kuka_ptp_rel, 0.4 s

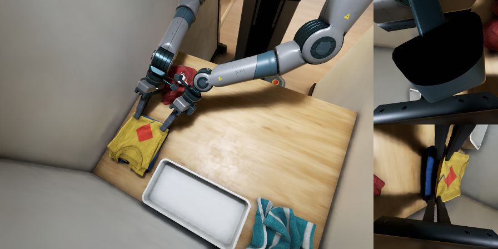R joints -5 8 3 97 -17 -47 -68, 589 -406 63, 70 -34 -63, 64 -10 77, 8. L joints 34 -9 -79 59 -12 -36 -13, 609 -278 63, 64 -49 -59, -64 10 -76, 8. Torso joints 931. Camera 789 -23 812, -27 -21 -94, -31 94 -12

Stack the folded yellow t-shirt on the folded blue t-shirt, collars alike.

R: PTP_REL {A1 -0.35, A2 -0.23, A3 -0.08, A4 0.62, A5 -0.26, A6 -0.27, A7 0.03}
R: GRIP(7.8)
L: PTP_REL {A1 -0.23, A2 0.56, A3 -0.05, A4 1.16, A5 -0.05, A6 -0.57, A7 -0.06}
L: GRIP(7.8)
